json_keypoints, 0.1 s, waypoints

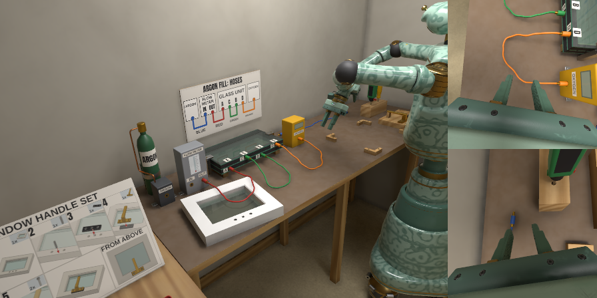R 530 -338 124, 5 -53 -85, -100 3 -8, 38. L 447 240 163, 22 45 -87, 91 -42 1, 38. Base. Camera -99 1620 749, 60 -68 -43, -77 -63 -9
{"right": {"points": [524.7, -274.9, 225.5, 559.0, -339.3, 126.0, 501.5, -337.4, 121.6]}, "left": {"points": [421.3, 186.5, 267.2, 473.9, 228.1, 163.6, 421.0, 252.8, 163.0]}, "base": [0.0, 0.0, 0.000]}

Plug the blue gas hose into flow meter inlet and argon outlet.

{"right": {"points": [555.5, -304.4, 206.9, 582.9, -373.1, 108.0, 526.5, -362.2, 101.7]}, "left": {"points": [421.3, 186.1, 267.3, 474.4, 227.2, 163.6, 421.8, 252.5, 163.1]}, "base": [0.0, 0.4, -0.001]}
